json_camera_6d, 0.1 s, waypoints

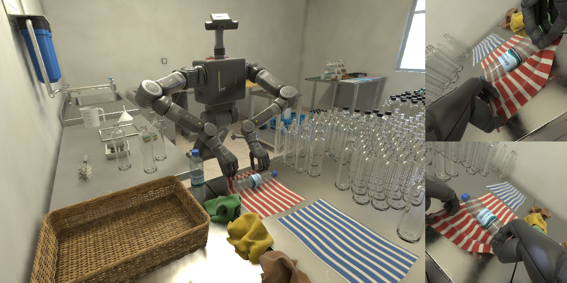R 88 145 1064, 15 88 45, 70 23 -68, 0, tips 17 51 119, 21 57 125, 4 56 124, -13 53 121, -28 55 110. L 229 145 1174, 4 95 31, -45 -26 86, 39, tips 14 -20 124, 21 -74 125, 4 -74 125, -12 -74 121, -28 -77 109. Base. Camera 604, -4 -92 -38
{"right": {"position": [0.088, 0.145, 1.064], "rotation": [0.699, -0.419, 0.580, 0.700, 0.231, -0.676], "gripper": 0.000, "thumb": [0.017, 0.051, 0.119], "index": [0.021, 0.057, 0.125], "middle": [0.004, 0.056, 0.124], "ring": [-0.013, 0.053, 0.121], "little": [-0.028, 0.055, 0.110]}, "left": {"position": [0.229, 0.145, 1.174], "rotation": [-0.892, 0.173, -0.418, -0.451, -0.256, 0.855], "gripper": 0.039, "thumb": [0.014, -0.020, 0.124], "index": [0.021, -0.074, 0.125], "middle": [0.004, -0.074, 0.125], "ring": [-0.012, -0.074, 0.121], "little": [-0.028, -0.077, 0.109]}, "base": [0.000, 0.000, 0.000]}

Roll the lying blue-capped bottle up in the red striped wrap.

{"right": {"position": [0.088, 0.146, 1.064], "rotation": [0.695, -0.424, 0.581, 0.702, 0.227, -0.674], "gripper": 0.000, "thumb": [0.019, 0.063, 0.113], "index": [0.020, 0.044, 0.120], "middle": [0.005, 0.050, 0.122], "ring": [-0.013, 0.053, 0.121], "little": [-0.028, 0.054, 0.110]}, "left": {"position": [0.231, 0.148, 1.173], "rotation": [-0.891, 0.174, -0.418, -0.451, -0.254, 0.856], "gripper": 0.031, "thumb": [0.016, -0.029, 0.123], "index": [0.020, -0.070, 0.125], "middle": [0.004, -0.072, 0.125], "ring": [-0.012, -0.068, 0.121], "little": [-0.027, -0.070, 0.109]}, "base": [0.000, 0.000, 0.001]}
